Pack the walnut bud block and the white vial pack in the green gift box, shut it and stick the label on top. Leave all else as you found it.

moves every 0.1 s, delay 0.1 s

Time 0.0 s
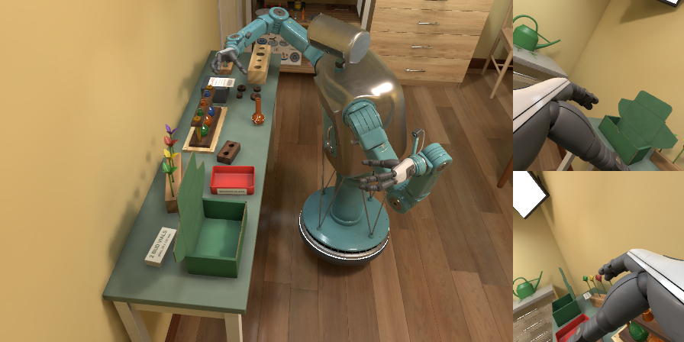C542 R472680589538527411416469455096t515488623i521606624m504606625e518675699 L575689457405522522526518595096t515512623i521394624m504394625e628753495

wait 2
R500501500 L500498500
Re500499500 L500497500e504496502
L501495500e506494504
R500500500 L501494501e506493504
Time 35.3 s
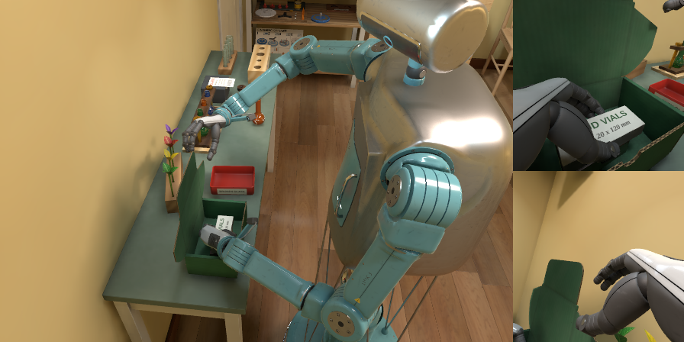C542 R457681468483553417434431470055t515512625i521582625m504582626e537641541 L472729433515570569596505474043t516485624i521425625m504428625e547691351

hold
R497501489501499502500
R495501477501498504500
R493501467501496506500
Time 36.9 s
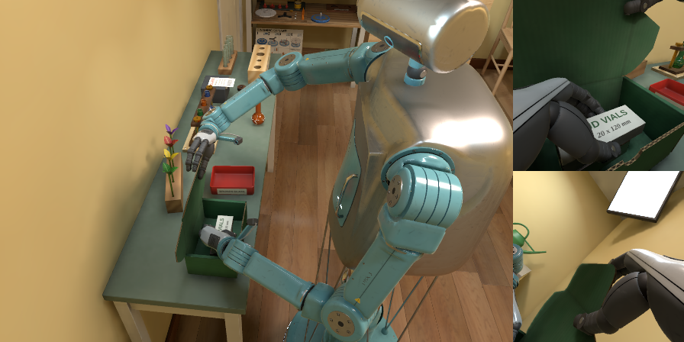C542 R457682449477553418496416446058t519512625i520585625m504584626e524647525 L472730433515570569596505474043t517485624i521426625m505428624e547691351

R505507503506492518500t492492499m500502500
R506510503507492518500t491489499i502504500m500503500
R506512503507492517500i502501500m500501500 Lt496488499
R507517503507493517500t490486498i503503500m500504500
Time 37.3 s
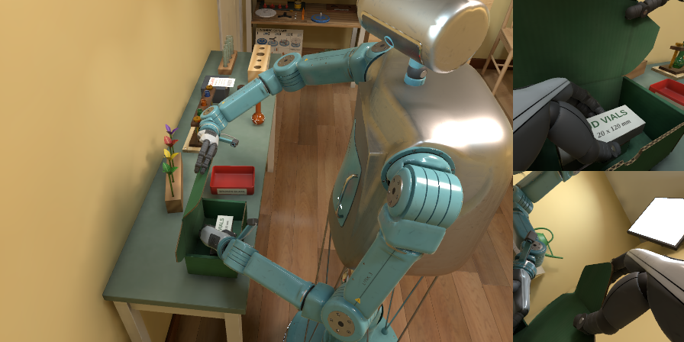C542 R459684449473553419519421442061t519512624i520588625m504586625e524647524 L472730433515570570596505474043t517485624i521426625m505428624e547691351

R506523503506495516500t490487498i503501500m500502500
R506528502503500509500t490487498i503500501e502508498
R504530500500505500500t495496500i502498501m500498500e505512498
R503527500498509492500t500504501i501493501
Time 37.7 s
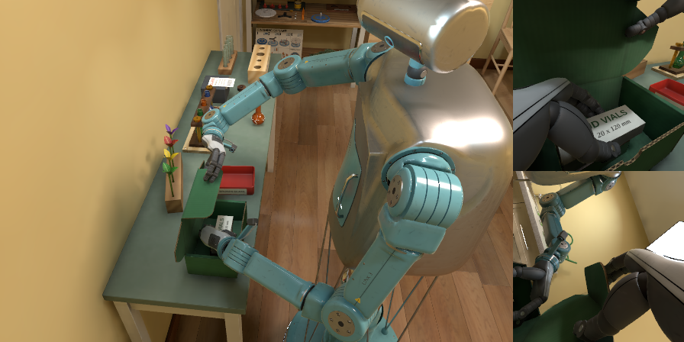C542 R463692450466552422539432438072t514504624i521593625m504589625e524649523 L472729433515570569596505474043t516485624i521425625m505428624e547691351

R502521498495511488500t502508501i500492501
R502517498494512487500
R501514498494512486500m501496500
R502511500494512485500t501502500
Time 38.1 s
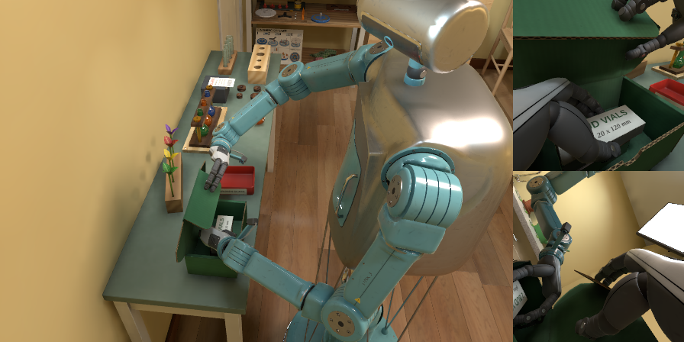C542 R464699450463552423523425438067t514508625i521588626m503591625e528655524 L472730433515570569596505474043t516485624i521426625m505428624e547691351

R504506503493512485500
R507500508493512485500m500494500 Lt495488498m500504500
R509495511492511484500
R511493512492511484500
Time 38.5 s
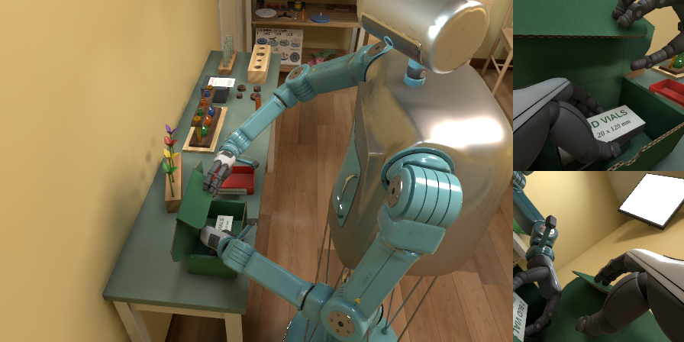C542 R466702450461552424498417444064t515510625i521586626m505592625e535659529 L472730433515570570596505474043t516485624i521426625m505428624e547691351

R511493512491511485500
R511493512491511485500
R511494514491510484500
R511497519491510484500
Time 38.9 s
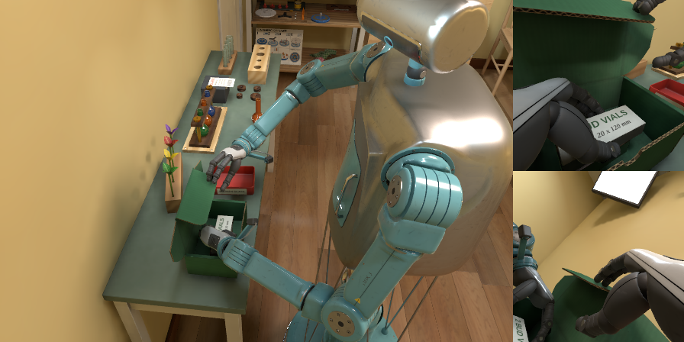C542 R471698455460551424469415459062t515511625i521586626m505590625e545659537 L472729433515570570597505474043t516485624i521426625m505428625e547691351

R510501524491510485500
R509504529491510485500
R507506531491510485500t500504500i500496499m500495500
R504508529491510485500t501505499i500495499m500496500
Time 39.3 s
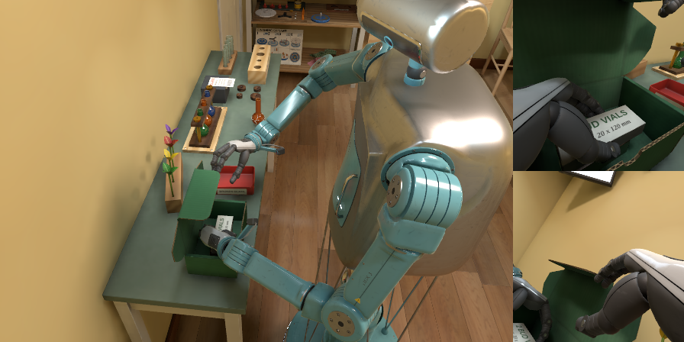C542 R476698465460551424446420475061t515511625i521586626m504587625e555657543 L472729433515570570597505474043t516485624i521426625m505428625e547691351

R501509523492510486500t500500499i500502499m500498500
R499506513495506491500t500499500i500499500
R499503505t500497500m500499500
Ri500498500
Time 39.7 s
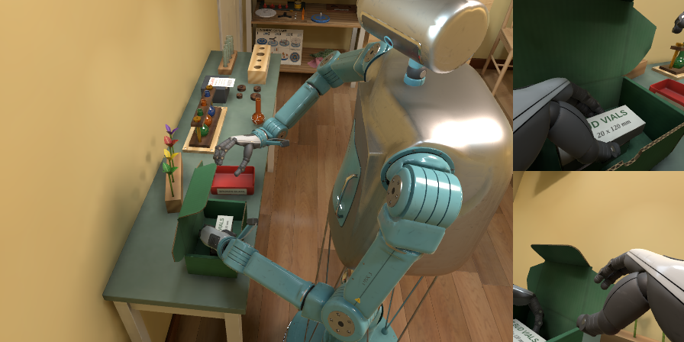C542 R477701474460550423429430491056t515513624i521584625m504584625e561656546 L472729433515570570597505474043t516485624i521426625m505428625e547691351

hold
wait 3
R498500500
hold
R499501500
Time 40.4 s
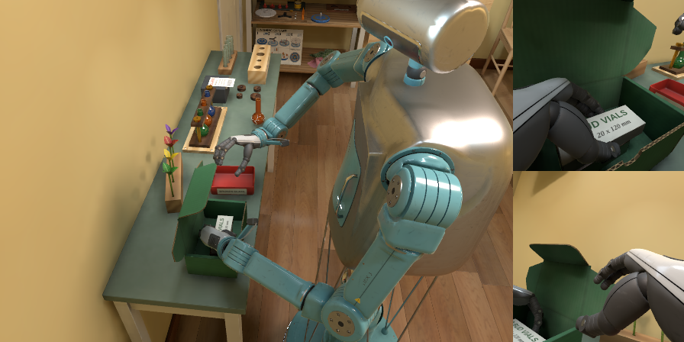C542 R476701475460550423429430491056t515511624i521582625m504583625e561656546 L472729433515570570597505474043t516485624i521426625m505428625e547691352

hold
hold
R496506505497504494500
R492511510494508487500
R489513512493510485500
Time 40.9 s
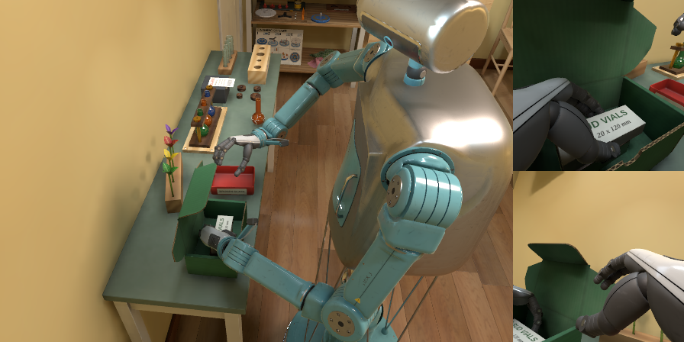C542 R476702475460550423427432494056t515511624i521582625m504583625e561656546 L472729433515570570597505474043t516485624i521426625m505428625e547691352

R489514511493510485500e500503498
R489514510493510485500e499503498
R487513509493510485500
R482511505493510485500
